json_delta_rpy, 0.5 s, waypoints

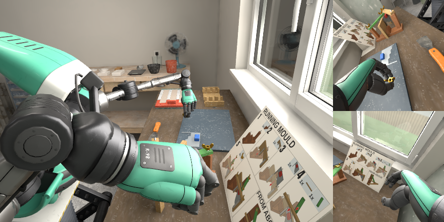R 450 -350 1168, 12 34 -93, 99 0 13, 36, tips 15 21 124, 24 72 125, 6 72 126, -10 41 66, -22 39 60. L 543 454 924, -1 0 -100, -8 100 0, 11, tips 15 -34 124, 23 -60 125, 6 -59 126, -10 -42 58, -21 -41 53. Base. Camera 437 -600 1413, 0 92 -40, 100 -2 -6

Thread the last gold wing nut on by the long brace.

{"right": {"position": {"x": 0.0, "y": -0.2, "z": -0.1}, "thumb": {"thumb_x": -0.1, "thumb_y": -0.5, "thumb_z": 0.0}, "index": {"index_x": 0.0, "index_y": 0.1, "index_z": 0.0}, "middle": {"middle_x": 0.6, "middle_y": 0.3, "middle_z": 0.0}, "ring": {"ring_x": -0.1, "ring_y": 0.1, "ring_z": 0.7}, "little": {"little_x": 0.2, "little_y": 0.0, "little_z": 0.1}}, "left": {"position": {"x": -19.4, "y": -35.3, "z": 8.1}, "rotation": {"roll": -0.1, "pitch": -0.3, "yaw": 4.4}, "grip": 0.00, "thumb": {"thumb_x": 0.1, "thumb_y": -5.4, "thumb_z": -1.3}, "index": {"index_x": -0.5, "index_y": 2.3, "index_z": -0.8}, "middle": {"middle_x": -0.3, "middle_y": 3.3, "middle_z": -1.5}, "ring": {"ring_x": -0.1, "ring_y": 0.3, "ring_z": 0.6}, "little": {"little_x": 0.5, "little_y": 0.4, "little_z": 0.7}}, "base": {"forward": -0.1, "left": 0.0, "turn_left": 0.0}}
